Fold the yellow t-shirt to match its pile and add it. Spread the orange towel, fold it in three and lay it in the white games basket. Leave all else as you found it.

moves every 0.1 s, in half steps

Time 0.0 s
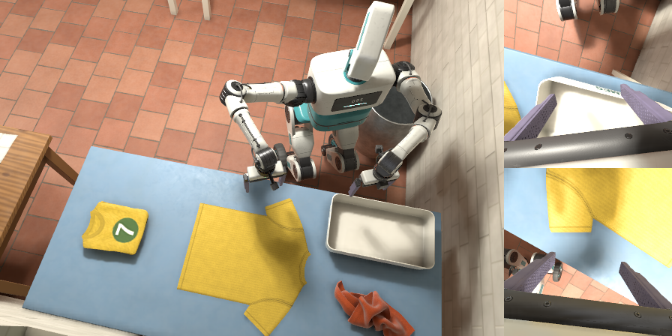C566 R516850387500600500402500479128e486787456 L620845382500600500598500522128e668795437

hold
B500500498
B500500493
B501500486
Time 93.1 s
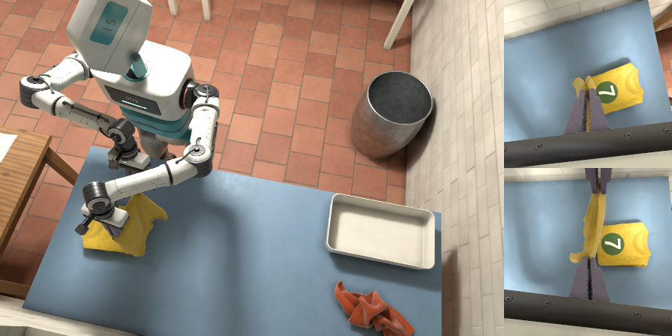C566 R403803364497592462406510532003e336735420 L389803326489598484405495532006e462751370

R443498509502494502500 L445498507497492508500
R435498510502494502500 L439498508497492510500
R433498510502494502500e440498523 L437498508497492510500
R433498510502494504500e443498527 L437498508497492510500
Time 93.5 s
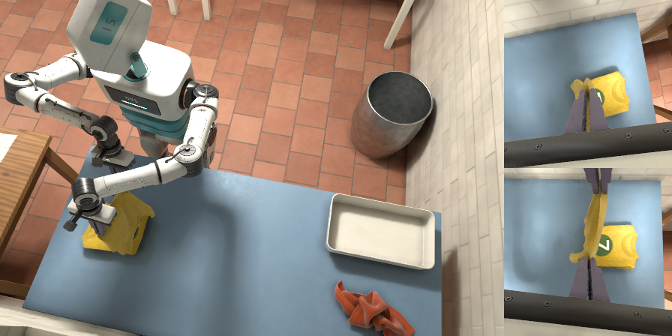C566 R389803366498593462404509528003e323736423 L376803328484597482404489527006e454751370

R433498512500494504500e443502527 L437498508497492510500
R435500512500492504500e443506529 L439498508497492510500
R435500512502492502500e445508529 L437498510495492510500
R433500512502494502500 L439500510495492510500
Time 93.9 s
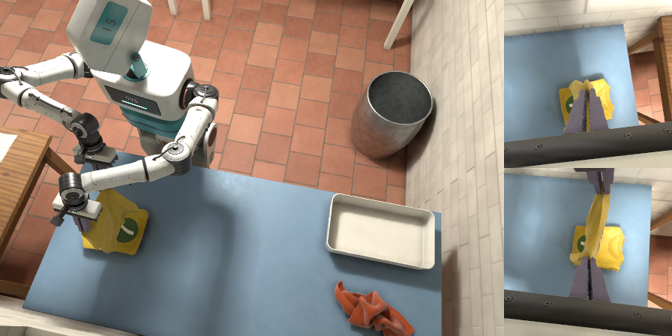C566 R374803368498592462403507522003e310737430 L362803330479595478404483521006e446751372

R433500512502494504500 L439500508497494512500
R435500512502494504500 L439500510497496512500
R435500512502496504500 L439500510495496512500
R430502514503500506500 L437500510493496511500
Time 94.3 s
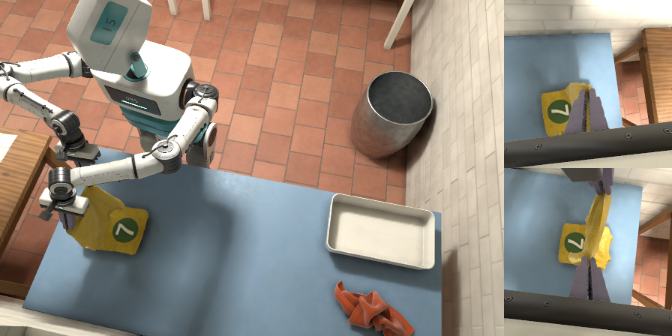C566 R360803371498593463402505518003e298740437 L349803332472593475405476518006e438752374

R430504514503502506500e467506535 L437502510495498512500
R433504512503500506500e469504535 L439504510495498512500
R435502512503500506500 L439504510495498512500
R432504514503500508500 L439506512495498512500
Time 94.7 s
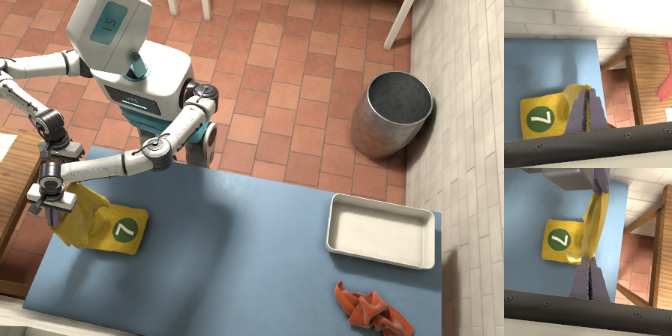C566 R346803373494593465402501519003e291742445 L337803334466589471406470517006e430754376

R432506514503500508500 L439508512495498512500
R434506514503500506500 L441506511493498511500
R439508512 L445504511493498511500
R447506509502500504500 L453504510495498510500
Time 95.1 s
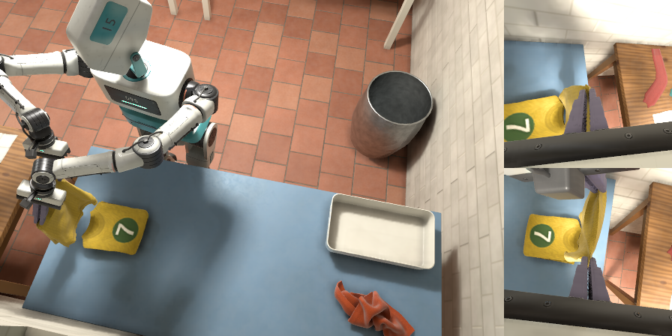C566 R330805376489594467402496519003e284746452 L322805337458584466409462517006e422756380

R463504507502500504500 L467504507
R480502504502500504500e497498512 L482504504498500504500
R492506503 L492506501
R500510500 L500510500500500502500
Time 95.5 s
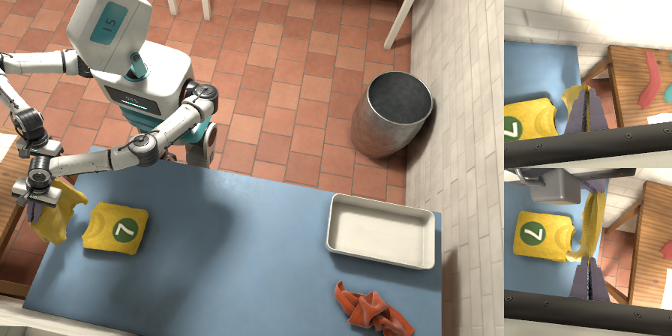C566 R324806377487594468402493518003e283747455 L317806338456583465410460517006e419758381

R504520498 L502520498
R506530499 L506530499
R510536499 L510538499
R512540499 L514540497
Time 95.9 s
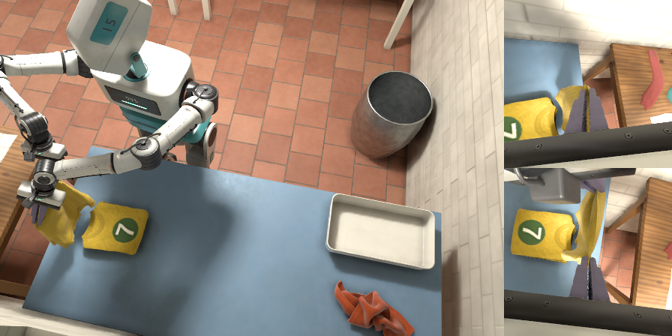C566 R326812377487594468402493519003e283749453 L318812338456583465410459517006e421760379

R516538495 L516540497502500500500
R518538496 L518538496502500498500
R522536496e508502481 L523536494504502498500
R526534496 L529534495504502498500
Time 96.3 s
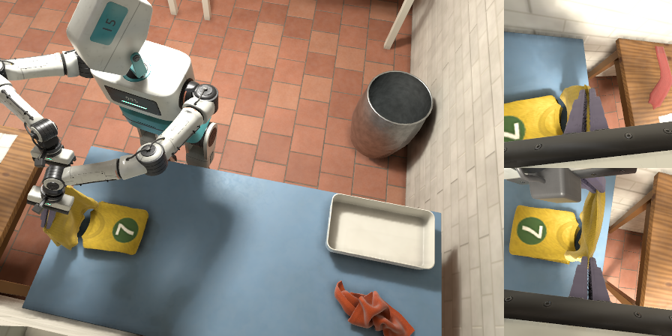C566 R330821376487594468402493519003e284751449 L322821337456583467410459517006e425763376

R531530495 L533532495506502499500
R533528493 L533528493506502499500
R535522493 L535522493506502501500
R537518493 L537518493506504501500
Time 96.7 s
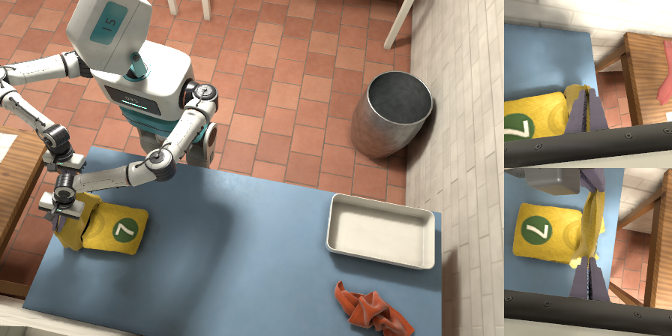C566 R336826375487594468402493519003e287752443 L329826336456585471410459517006e433766372

R541514494 L539516492506504501500
R541512492 L541514492506502501500
R543512492 L543512492506502501500
R543512492e531494469 L543510492506502501500
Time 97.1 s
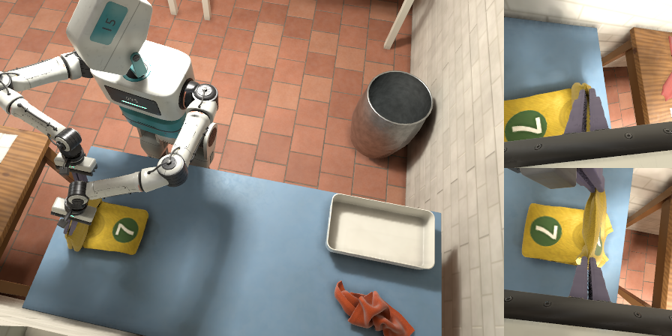C566 R346830373487594468402493519003e293752435 L339830334455586476411458517006e442768368

R543510492 L543510492506502501500
R543510492 L543510492506504501500e539500492
R543512492 L543512492508504499500e535504493
R541512492 L541514492506502499500
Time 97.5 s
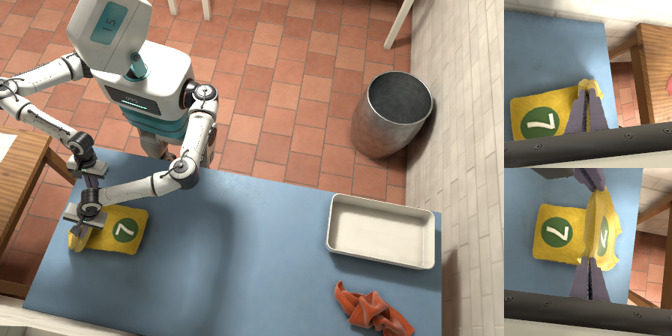C566 R354832372487594468402493519003e300751428 L347832332454586480411457517006e451769367

R539514492 L539518494506502501500
R535518493 L535516493506502503500
R533522495 L533520493506502503500
R531524495500500502500 L531524495504502502500
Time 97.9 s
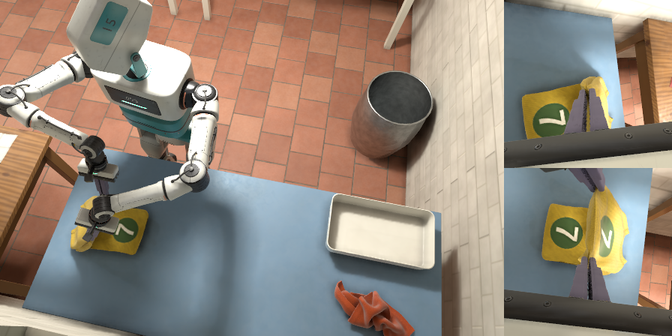C566 R363836370487594468402493519003e307753423 L356837331453587485412455516006e459772366

R531528495 L531528495504502502500
R531530495500500504500 L531532495506502503500
R529532495 L529532495506502505500
R529534495500498502500 L529534495504502504500
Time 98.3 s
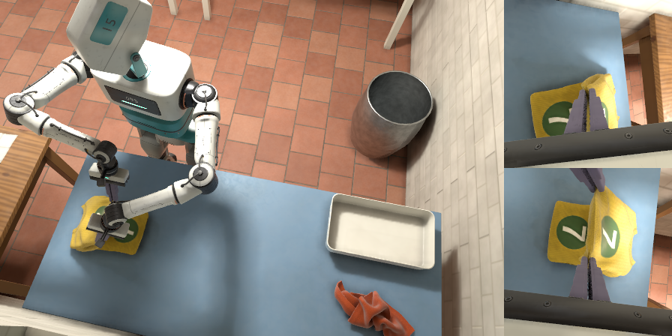C566 R369842369485594468402490519003e314757417 L362842330451586489413453516006e465777365

R527534494500498502500e536514479 L527534494504502502500
R527534494502500502500 L527536494504502502500
R529534495500500502500 L529534495504502504500
R529534495500500502500 L529534495506502505500
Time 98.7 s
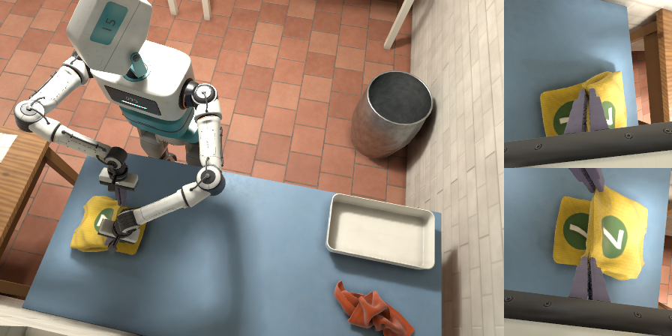C566 R376851367483593469402488519003e322761413 L369851328448585492415450516006e471782366

R529532495500500502500 L527532494506502505500
R527532494500500502500 L527532494504502502500
R526534496500500504500 L527534494504502502500
R526532496502498504500 L527534494504502504500
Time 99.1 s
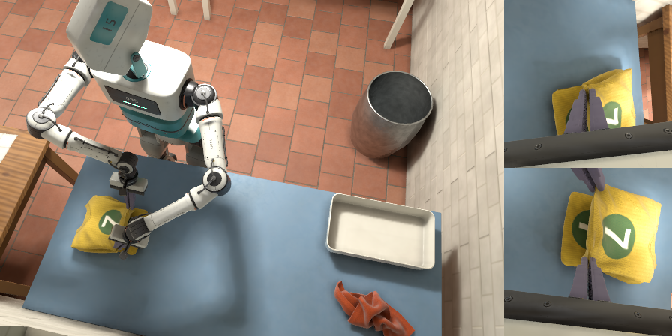C566 R381857366481593469403487519003e330766409 L374857327446584496417447516006e475788367

R527532494 L527532494504502504500
R527532494500500502500 L527532494504502504500
R522530496500500504500e539516492 L522530496
R520526498 L520526496502500502500
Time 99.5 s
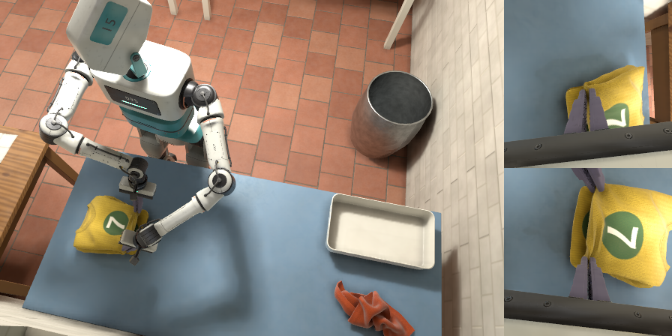C566 R387865365479593469403484518003e338771407 L380865326443582499419444516006e479793369

R516518497 L514518497502500502500
R508512497500500500500 L508512499
L506508499
hold
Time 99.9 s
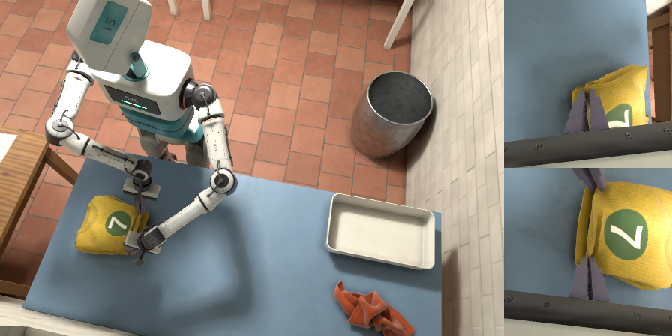C566 R390868365477592469403483519003e341773406 L382867326442581500420442515007e480794369

R502502500
hold
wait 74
R504504500 L504506500
R508504499 L508506499
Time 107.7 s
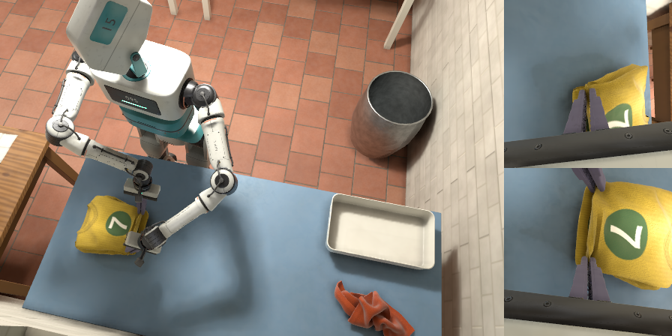C566 R390868365477592469403482519003e341773406 L383868326442581500420442515007e480794369

R510506499 L510508497
R510506499 L510508497
R508506499 L512508499
R510506499 L512508497500500498500
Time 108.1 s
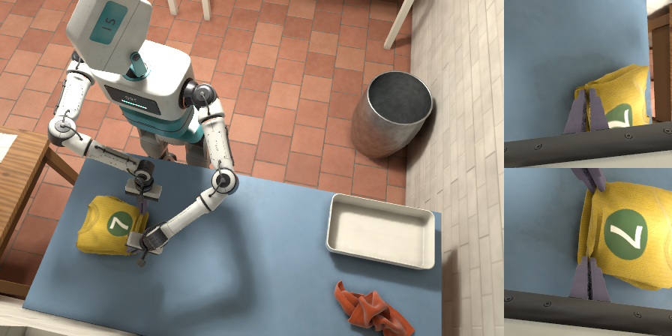C566 R391868364477592469403482519003e342774406 L384868325441581500420442515007e481795370

R512508499 L512510497
R512508499502500498525 L512510497500500498520
R510506499 L514508497
R512504499 L514504497
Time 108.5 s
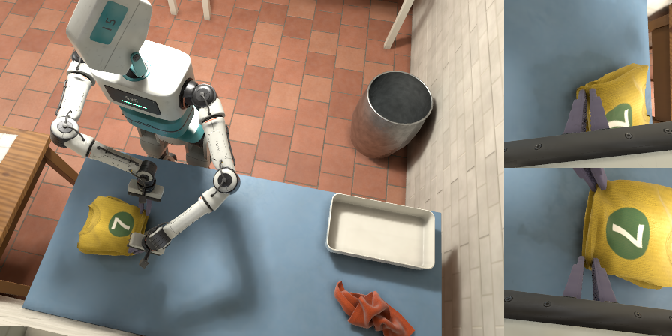C566 R393869364477593470403482519016e344774406 L385868325441580500420441515007e483795370

R510500497 L514500497
R506498499 L516506499
R504500498
hold
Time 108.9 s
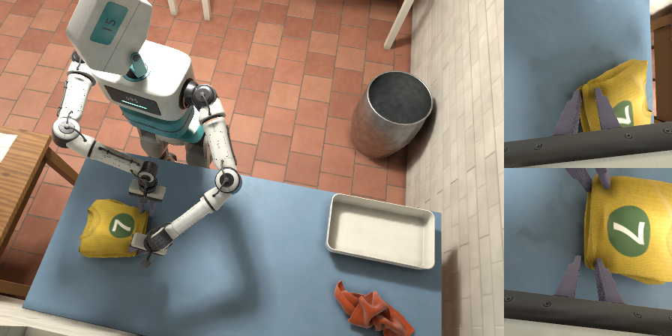C566 R395869364478593470403483519028e345775406 L388868325442581500420442515027e484794371

hold
R500500500 L498498500
R502496500 L502494498
R506490501 L506490499
R512482501 L514484497
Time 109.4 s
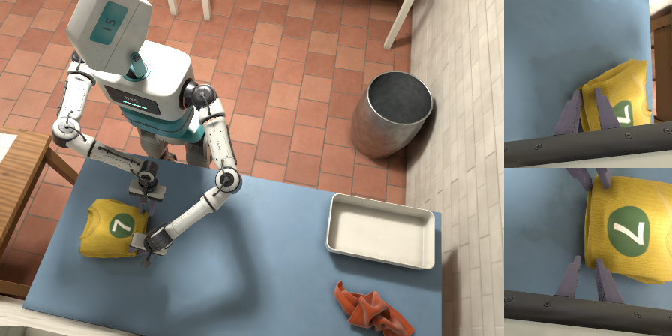C566 R396868364478593470403483519028e346774406 L388867325442581500420443515027e485794371

R514474503500500500503 L520476496500500500503
R512466505 L522468496500500498500
R509462507500500498504 L520466496500500496505
R503462508502500496500e492470503 L516464495499502492500
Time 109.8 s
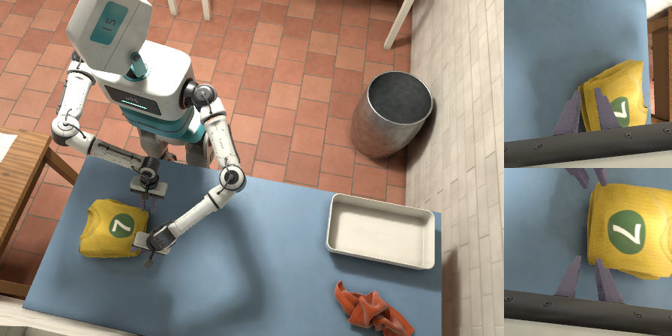C566 R398861365478593470403483518028e346771406 L393860324443582500419444515032e488790371

R499462510505500494506e484470505 L516466497499502486500
R497462512505500494500e478480504 L514466499498500482500
R495462514505502494500 L514464499498500482504
R493464513505502494500 L514464499498500482500
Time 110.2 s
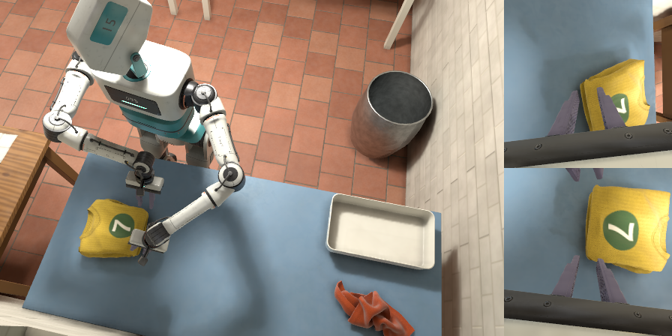C566 R398852368482595473403487518034e341766407 L396852323453588499413454517036e487783370

R489464515505500494504 L512464499498500482500
R484464517505500494500 L510464501498502482500
R480464518505500494500 L510464503498502482503e478460494
R478468518505500494500 L510466501499500484500
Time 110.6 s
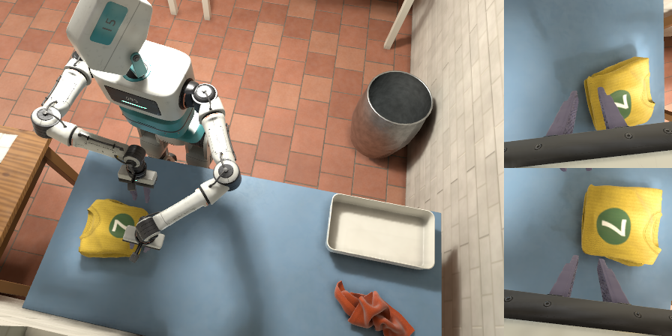C566 R395844371487596476402491518038e334761409 L399844323466594497407467518039e483776368

R478472516504502496500 L506470503499500486500
R485480511502502498500 L504480502499500490500
R489490507502500498500 L502488500499500494500
R496496504
